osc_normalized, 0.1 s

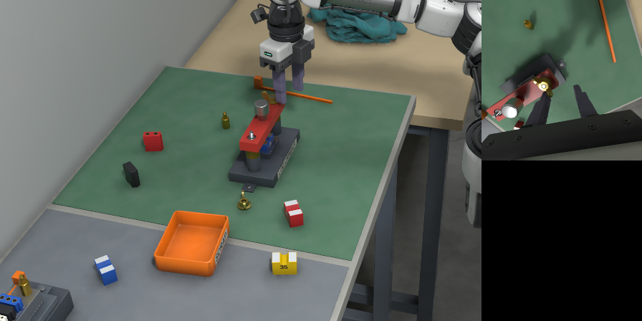R 678 -229 114, 0 0 -100, -28 -96 0, 44. Base. Camera 167 994 932, 37 -71 -59, -91 -40 -8

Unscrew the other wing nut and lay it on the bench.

[0.062, -0.038, 0.000, 0.002, -0.003, -0.015, 0.22, 0.000, 0.000, 0.000]
